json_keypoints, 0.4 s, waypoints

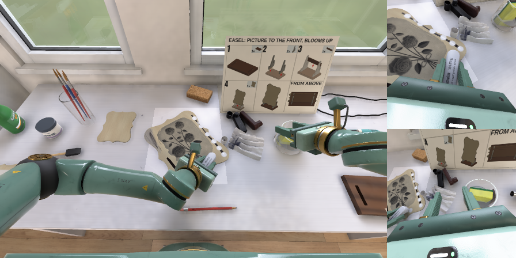R 463 -292 153, 74 21 -64, 26 -96 -1, 50. L 400 -49 42, 62 -44 -64, -58 -81 0, 29. Base. Head 0 54. Camera 148 -1 582, 59 0 -81, 0 -100 0
{"right": {"points": [374.5, -316.4, 229.8, 453.8, -257.6, 153.0, 472.4, -325.5, 152.5]}, "left": {"points": [324.7, 3.8, 119.4, 385.4, -69.2, 42.1, 413.7, -29.6, 42.2]}, "base": [0.0, 0.0, 0.000], "head": [-0.001, 0.944]}

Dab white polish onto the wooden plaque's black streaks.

{"right": {"points": [374.3, -316.3, 230.0, 453.6, -257.6, 153.2, 472.2, -325.5, 152.8]}, "left": {"points": [268.9, 106.8, 121.3, 338.0, 45.6, 44.0, 349.6, 61.9, 44.0]}, "base": [0.2, 0.1, 0.000], "head": [-0.003, 0.942]}
